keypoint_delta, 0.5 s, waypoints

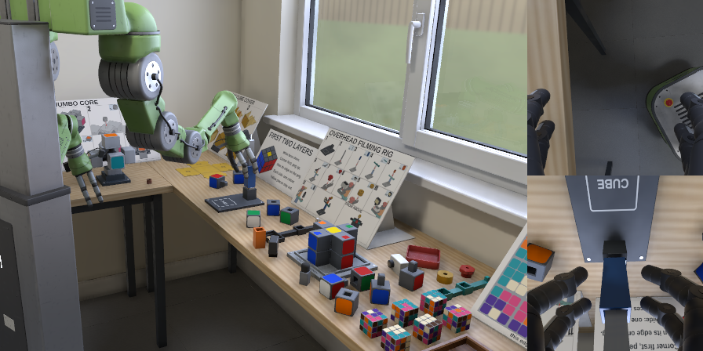R -48 559 1782, 29 94 17, -49 -1 87, 53, tips 18 -35 147, 18 35 146, -18 35 146, -18 -34 146. L -573 636 1719, 23 95 19, 42 8 -91, 126, tips 18 74 147, 18 -74 147, -18 -74 147, -18 74 147. Base. Camera 680, 1 31 95, 100 -3 0

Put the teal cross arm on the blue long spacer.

R483452469503501493497501505t500497500i500504500m500503500r500496500 L500500500500500500500500500 B500500500
